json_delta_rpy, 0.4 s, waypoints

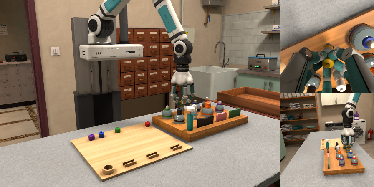R 499 248 93, 0 0 -100, 95 32 0, 18, tips 0 -15 146, 16 -5 146, 11 15 145, -11 14 146, -15 -5 146. Base. Camera 1358 -374 382, -88 42 -23, 43 90 -1

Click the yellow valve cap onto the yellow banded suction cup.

{"arm": {"position": {"x": -0.4, "y": -0.5, "z": 8.5}, "rotation": {"roll": -0.5, "pitch": -0.2, "yaw": -0.6}, "grip": 0.03, "thumb": {"thumb_x": 0.0, "thumb_y": 9.4, "thumb_z": -4.1}, "index": {"index_x": -12.0, "index_y": 4.0, "index_z": -6.2}, "middle": {"middle_x": -6.2, "middle_y": -9.4, "middle_z": -4.7}, "ring": {"ring_x": 7.5, "ring_y": -10.1, "ring_z": -6.1}, "little": {"little_x": 11.7, "little_y": 4.4, "little_z": -5.8}}, "base": {"forward": -0.5, "left": 0.2, "turn_left": 0.0}}
